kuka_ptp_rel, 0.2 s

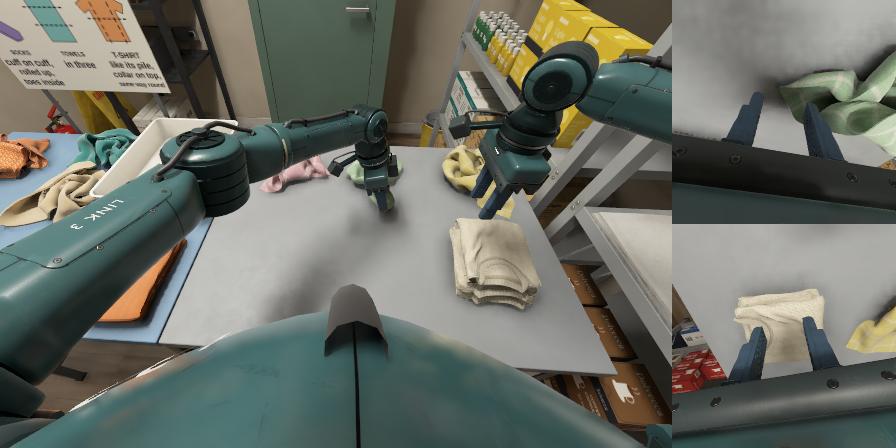R joints 89 53 -87 106 90 -92 -37, 447 -236 1003, 0 0 -100, 100 1 0, 40. L joints 77 -8 -94 37 94 -66 -48, 576 -85 874, 5 -27 -96, 100 0 5, 44. Torso joints 428. Base. Head 3 51. Camera 105 4 1350, 63 3 -78, 5 -100 0

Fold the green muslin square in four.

R: PTP_REL {A1 -0.02, A2 0.07, A3 0.00, A4 0.01, A5 0.00, A6 0.03, A7 -0.06}
L: PTP_REL {A1 -1.50, A2 -4.44, A3 0.69, A4 -8.46, A5 0.34, A6 0.20, A7 -4.35}
